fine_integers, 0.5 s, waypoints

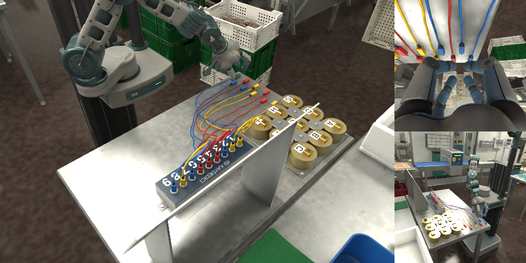R 365 337 70, 2 60 -80, -69 59 42, 30, tips 0 -25 157, 25 0 157, 0 25 157, -25 0 157. Base. Camera 1009 -427 717, -53 46 -71, 66 75 -1
36461,33716,6967,-10170,25665,8476,3045,0,-2468,15740,2471,0,15731,0,2478,15714,-2491,0,15746,0,0,0

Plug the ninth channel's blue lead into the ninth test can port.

36011,32688,2524,-10282,25643,8496,3046,0,-2447,15691,2478,0,15726,0,2505,15724,-2501,0,15753,5,-1,-2
